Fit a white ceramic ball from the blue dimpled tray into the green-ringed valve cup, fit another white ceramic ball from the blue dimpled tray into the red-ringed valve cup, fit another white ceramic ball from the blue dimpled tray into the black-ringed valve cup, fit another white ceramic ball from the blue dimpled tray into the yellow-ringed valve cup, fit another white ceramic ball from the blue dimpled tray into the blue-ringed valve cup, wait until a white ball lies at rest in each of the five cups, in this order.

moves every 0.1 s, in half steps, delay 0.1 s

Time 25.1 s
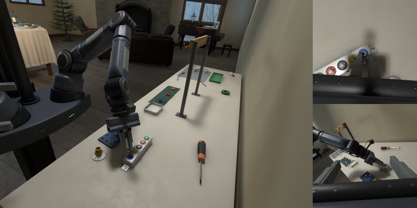C528 R421557333587507549543536417110e341489340 L486615356526586456415499447011e465520444

L508512492
L502506499
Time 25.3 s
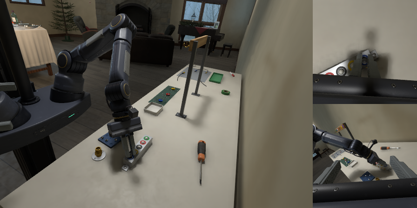C528 R421557333587507549543536417110e341489340 L488617354528586457416500446011e465521443

hold
hold
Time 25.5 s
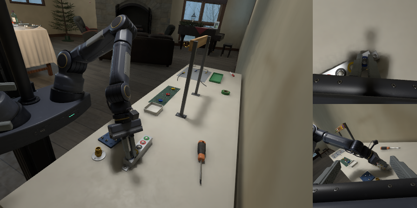C528 R421557333587507549543536417110e341489340 L488618354528586457416500446011e465521442

hold
L499498503500500500509
hold
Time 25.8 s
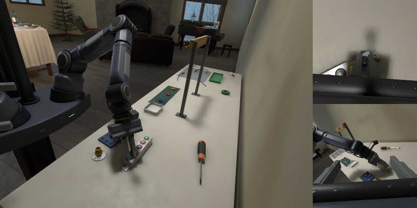C528 R421557333587507549543536417110e341489340 L488618354528586457416500446011e465521442

hold
hold
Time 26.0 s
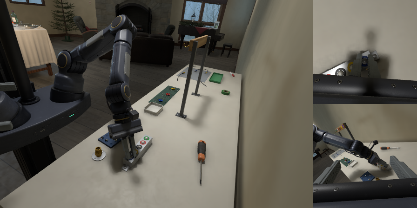C528 R421557333587507549543536417110e341489339 L488618354528586457416500446020e465521443

hold
hold
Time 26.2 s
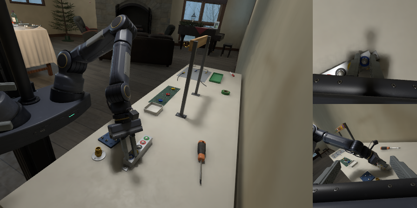C528 R421557333587507549543536417110e341489339 L488618354528586457416500446020e465521443

L497490503
L492472508
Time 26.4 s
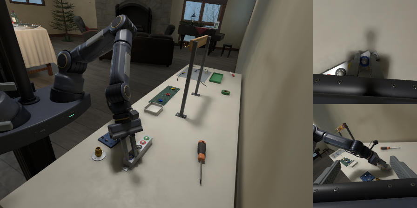C528 R421557333587507549543536417110e341489339 L488617354528586457416500446020e465521443

L483448520500500500540
L470424537500500500540
